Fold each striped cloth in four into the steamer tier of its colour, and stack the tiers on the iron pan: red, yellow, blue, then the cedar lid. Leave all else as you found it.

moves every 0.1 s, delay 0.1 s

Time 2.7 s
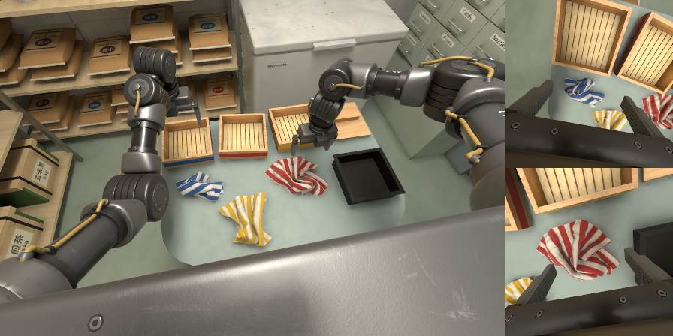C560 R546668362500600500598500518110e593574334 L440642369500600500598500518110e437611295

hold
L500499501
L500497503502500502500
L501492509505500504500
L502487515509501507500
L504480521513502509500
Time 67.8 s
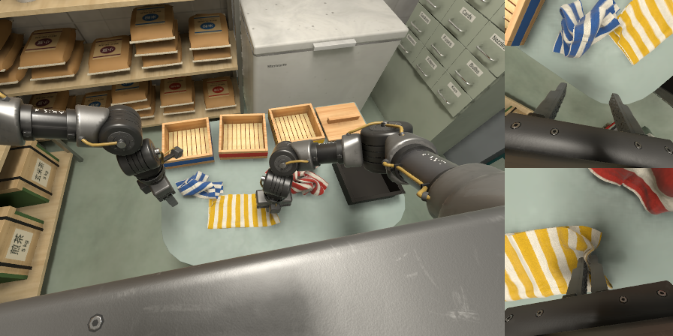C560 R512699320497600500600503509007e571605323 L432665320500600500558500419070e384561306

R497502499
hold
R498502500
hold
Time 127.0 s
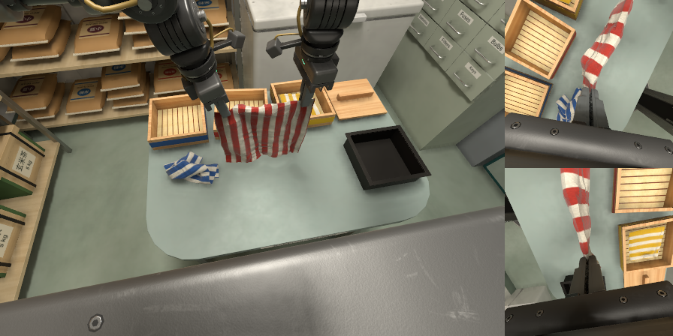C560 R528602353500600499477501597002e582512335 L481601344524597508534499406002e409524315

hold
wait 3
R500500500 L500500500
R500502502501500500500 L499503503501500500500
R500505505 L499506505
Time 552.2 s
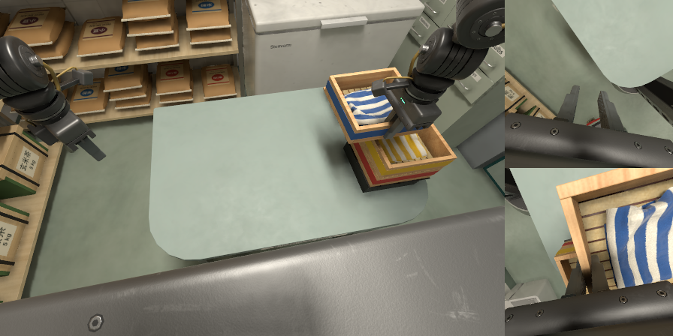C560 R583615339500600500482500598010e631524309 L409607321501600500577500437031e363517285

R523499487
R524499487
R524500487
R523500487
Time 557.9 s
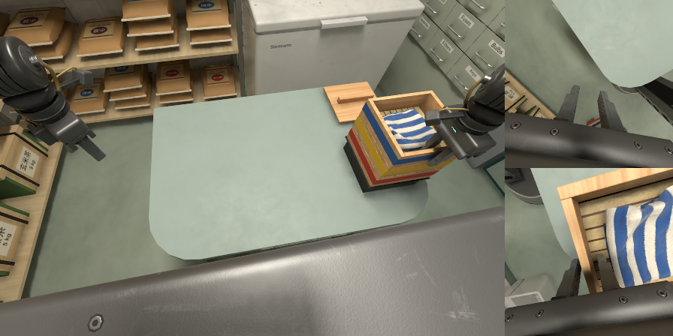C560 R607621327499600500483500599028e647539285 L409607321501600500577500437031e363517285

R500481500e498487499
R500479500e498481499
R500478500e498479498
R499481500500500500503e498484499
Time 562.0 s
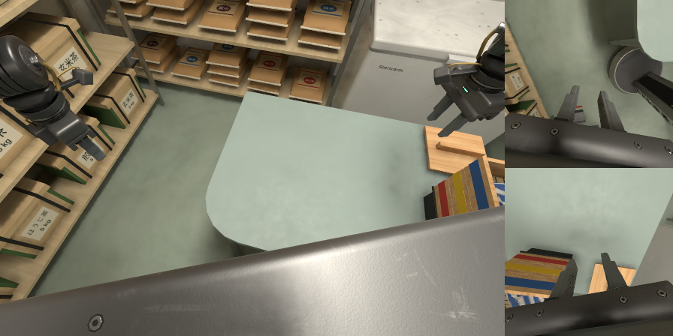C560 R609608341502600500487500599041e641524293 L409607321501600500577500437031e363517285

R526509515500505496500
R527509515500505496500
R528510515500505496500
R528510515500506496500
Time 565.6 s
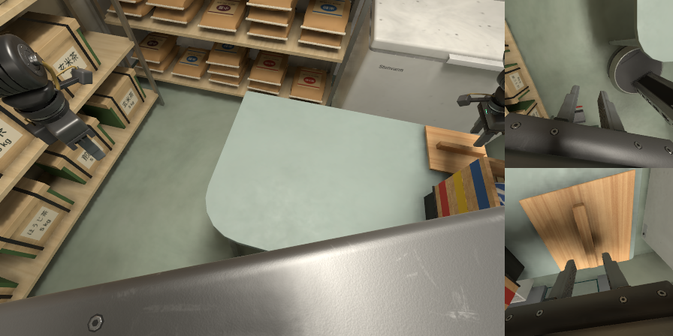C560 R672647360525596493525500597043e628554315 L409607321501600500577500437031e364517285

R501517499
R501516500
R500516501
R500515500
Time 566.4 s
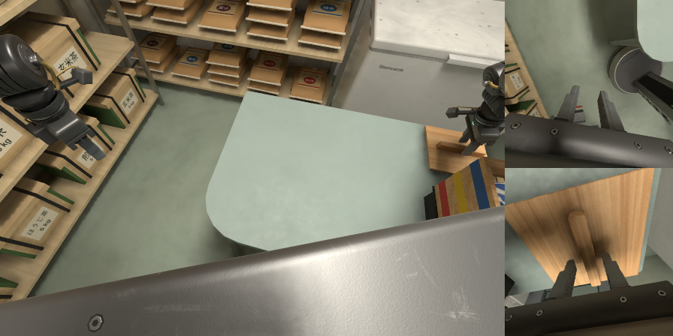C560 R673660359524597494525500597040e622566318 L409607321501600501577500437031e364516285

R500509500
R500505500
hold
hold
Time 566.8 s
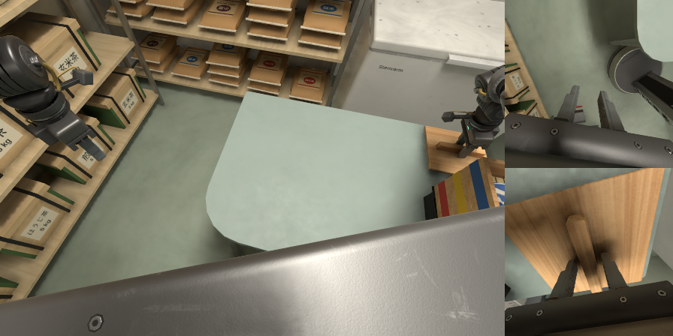C560 R673663359524597494525500597040e620570319 L409607321501600500577500437031e364517285

R500499499500500499490
hold
R500500500
hold
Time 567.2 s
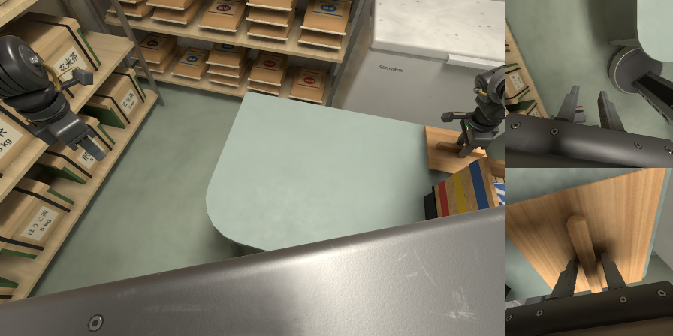C560 R673663359525597494525500597030e620570319 L409607321501600500577500437031e363517285

hold
hold
R500499500500500500490
hold
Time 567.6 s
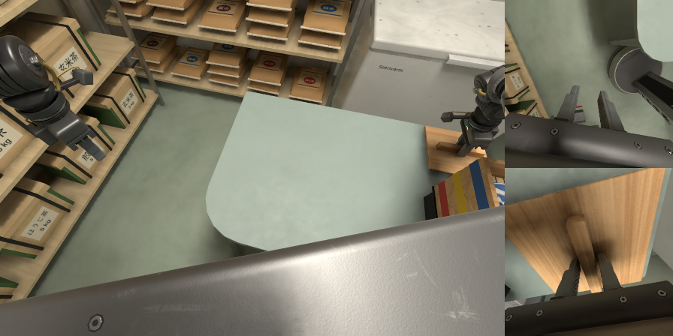C560 R673663359525597494525500597023e620570319 L409607321501600500577500437031e364517285

R500500500500500500489
R500500500
hold
hold
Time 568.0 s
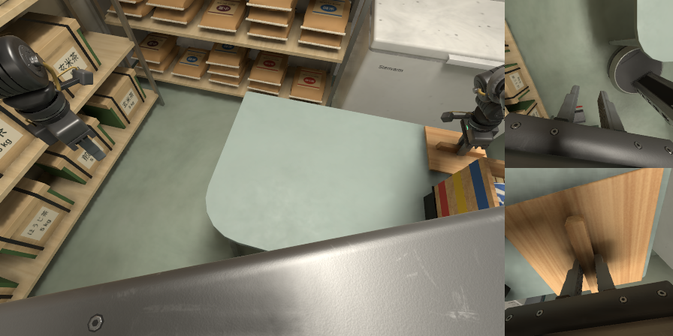C560 R673663360525597494525500597019e620570319 L409607321501600500577500437031e364517285

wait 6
R500496500
R499491500
R499486499
R499483499
R499480499
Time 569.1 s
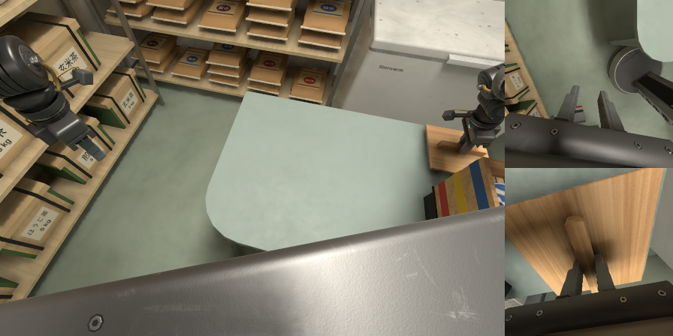C560 R672660359525597494525500597019e623565317 L409607321501600500577500437031e363517285

R498479499
R498479499
R498480499
R497480499
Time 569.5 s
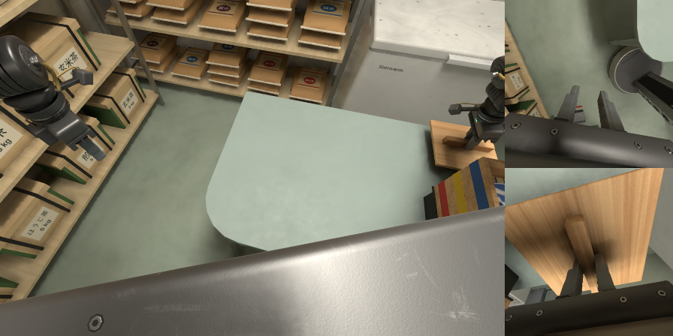C560 R672653359525597494525500597019e627559315 L409607321501600500577500437031e363517285

R495480499
R492479499500499500500
R488478500
R486477500500498500500
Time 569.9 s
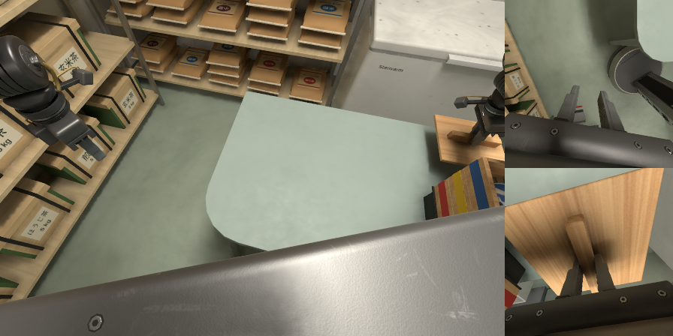C560 R670645359525597494524500597019e631552311 L409607321501600500577500437031e363517285

R483477500500497501500
R482476501500497501500
R480476501500497500500
R478477501500496500500
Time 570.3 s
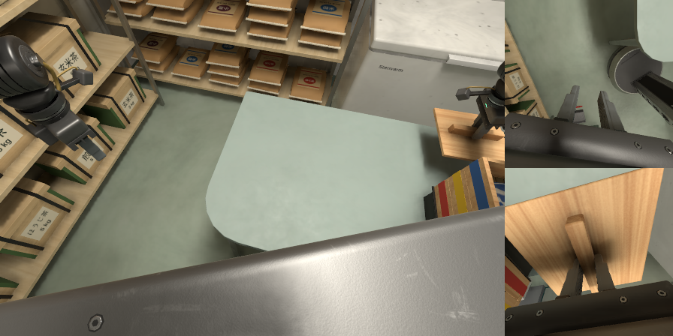C560 R664637359525597495521500598019e635547308 L409607321501600500577500437031e363517285

R477477500500496500500
R477477500500496500500
R477478500500496500500
R476480500500496500500e501485497
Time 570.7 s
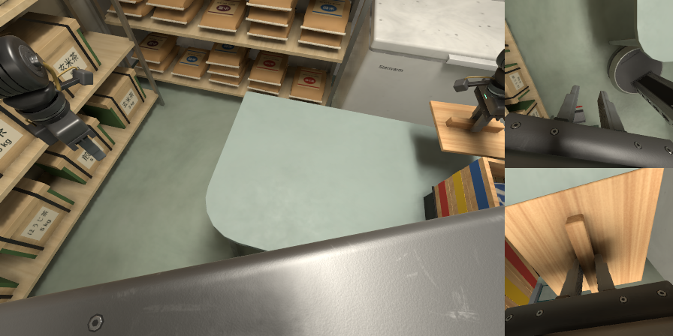C560 R655629359526597496516499599019e637543305 L409607321501600500577500437031e363517285

R476480499500496500500e500485499
R475480499500496500500e499482499
R474481498499495500500e499486499
R472481497500495500500e498483500
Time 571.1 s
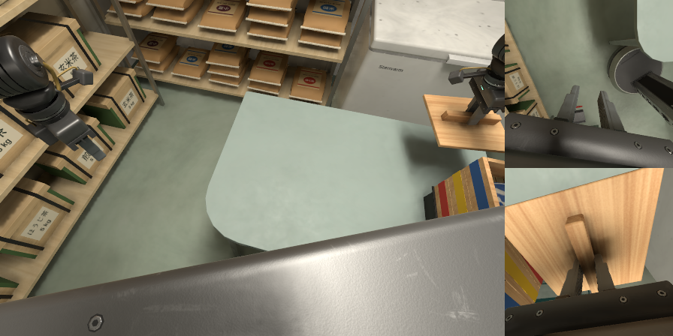C560 R646621359526597498511499599019e637537304 L409607321501600500577500437031e363517285

R469481497500494500500e497480500
R466480496500494501500e495478502
R465480495499494501500e494478502
R464481495499494500500e492479504
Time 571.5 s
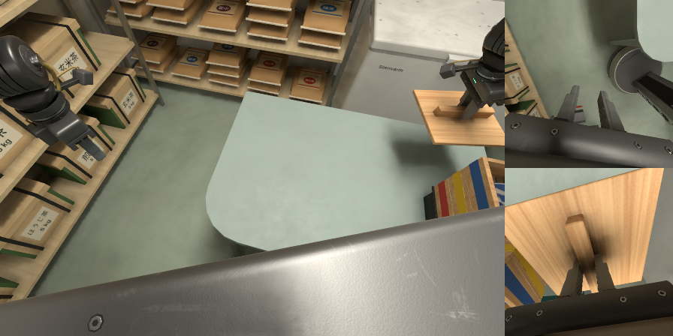C560 R635615358526597500503499600019e635529305 L409607321501600500577500437031e363517285

R464482495500493500500e491479505
R463482495500493500500e491481505
R465483495500493500500e489479506
R466484495500493500500e488482507
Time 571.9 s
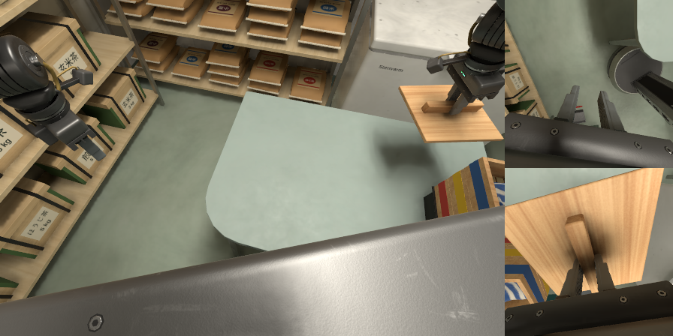C560 R621608356526597502494499600019e632522306 L409607321501600500577500437031e364517285

R469485495500494500500e489483506
R471487495500494501500e489487506
R475488496500495500500
R479490497500496500500
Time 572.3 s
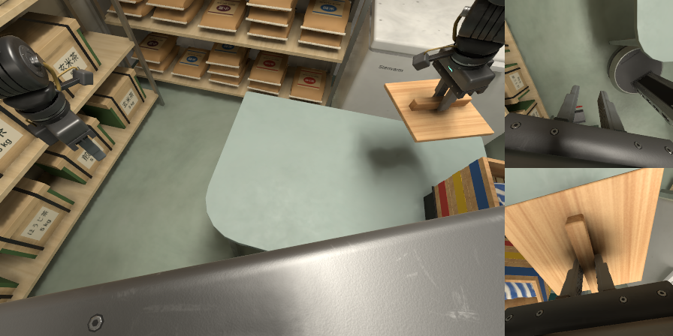C560 R610603354525597504486499599019e628516309 L409607321501600500577500437031e364517285

R484491498500497500500e491489504
R490495498e494491502
hold
R499499499
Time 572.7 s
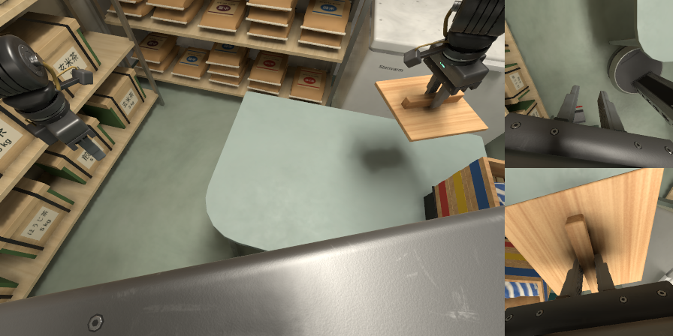C560 R604600354526597505482499598019e626513310 L409607321501600500577500437031e364517285

hold
hold
B500500496
B500500486
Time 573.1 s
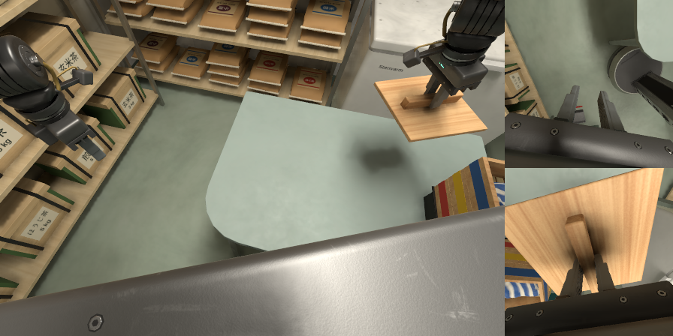C560 R604600354525597505482499598019e626513309 L409607321501600500577500437031e363517285

B500500469
R502500499 L502499500 B500500453
B500500440
R504500498 L503499501 B500500431
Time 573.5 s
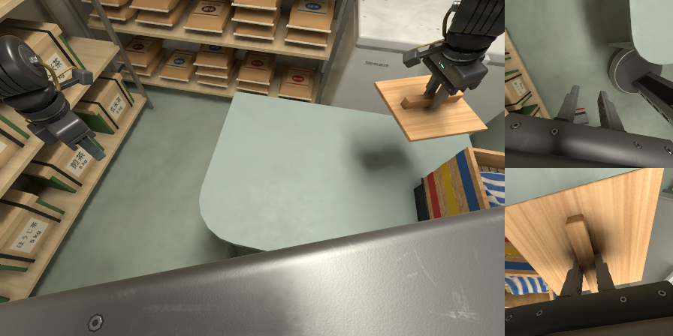C560 R605600353526597505482500598019e628513306 L409607321501600501577499437031e366517288

B500500426
L500500500 B500500425
B500500431
B500500439
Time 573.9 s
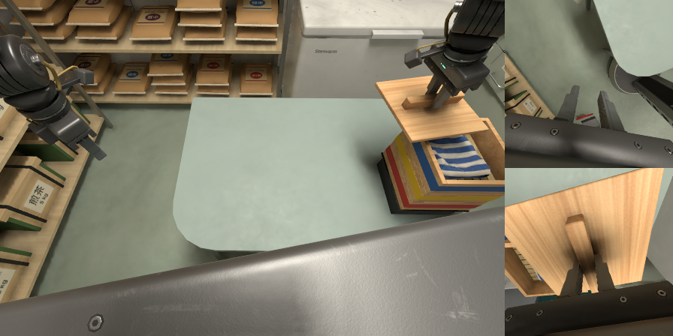C560 R605601353525597505482499598019e628513306 L409607321501600500577500437031e365517288

L499500499 B500500450
R498498500 B500500463
L498500499 B500500481
R497498501
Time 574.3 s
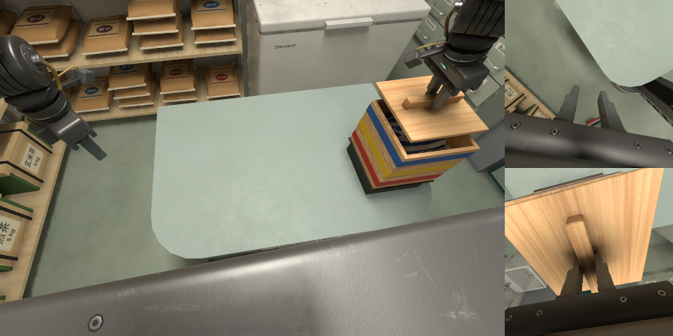C560 R604601353525597505482499598019e626513309 L409607321501600500577500437031e364517286

L497500498
hold
R499499500 L499500499
hold
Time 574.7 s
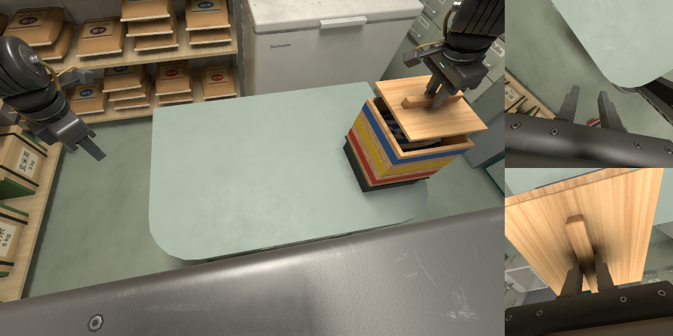C560 R604600354525597505482499598019e626513309 L409607320501600500577500437031e364517285

hold
hold
hold
R499500498
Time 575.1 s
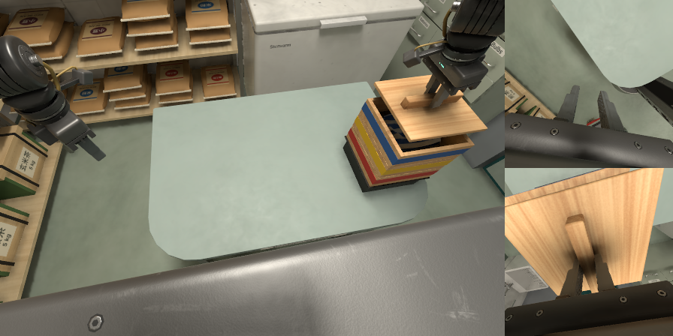C560 R604600354525597505482499598019e625513310 L409607321501600500577500437031e363517285

R499501497
R499503495
R498503494
R498504494
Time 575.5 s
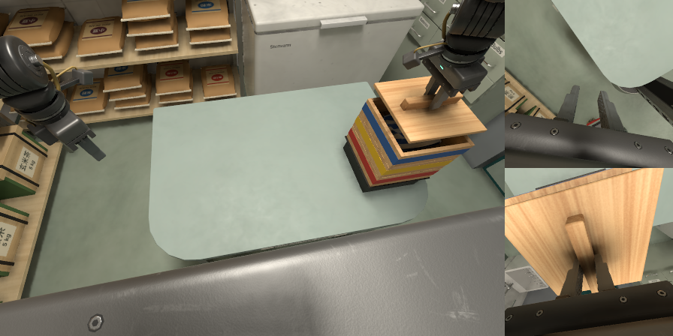C560 R604601352525597505482499598019e626514309 L409607321501600500577500437031e363517285

R498503494
R498503494
R498503494
R499503495
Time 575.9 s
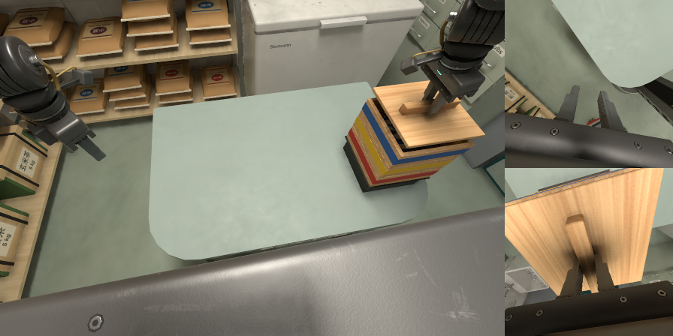C560 R603603350525597505482499598019e627515309 L409607321501600500577500437031e364517285

R499502496
hold
hold
hold
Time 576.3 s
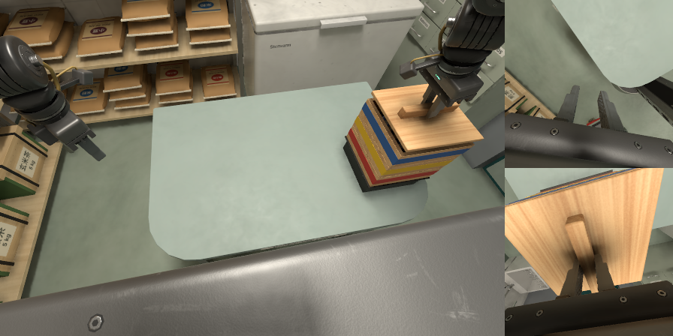C560 R603604349525597505482499598019e627515309 L409607321501600500577500437031e363517285

R499500500
R500501500
R500503500
R500503499
R500502499
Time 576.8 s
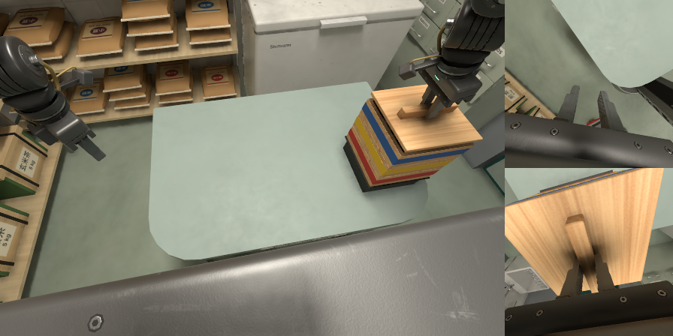C560 R603605349525597505482499598019e627516309 L409607321501600500577500437031e363517285

R500502499
R500502500
R499502500
R499501500
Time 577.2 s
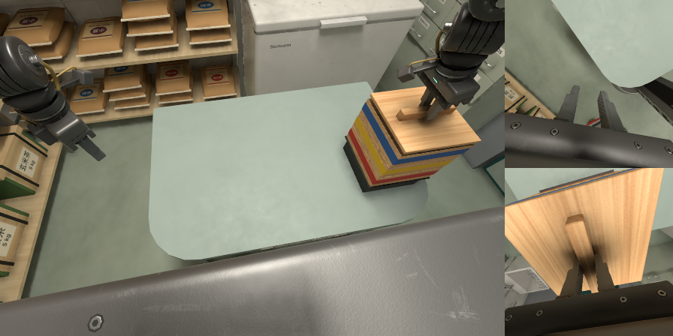C560 R603606349525597505482499598019e627516310 L409607321501600500577500437031e363517285

R499501500
R500502500
R500502499
R500502499
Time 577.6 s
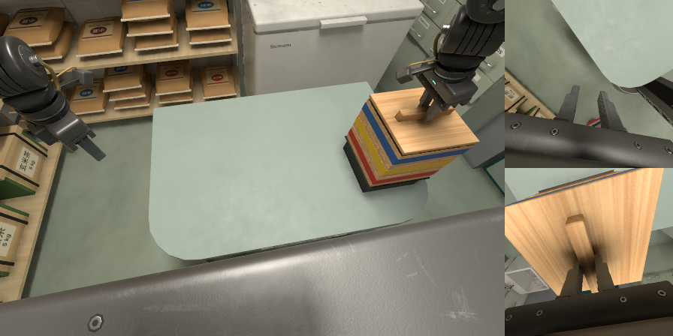C560 R603607349525597505482499598019e627517310 L409607321501600500577500437031e363517285

hold
R500501500
R499501500
R499502500
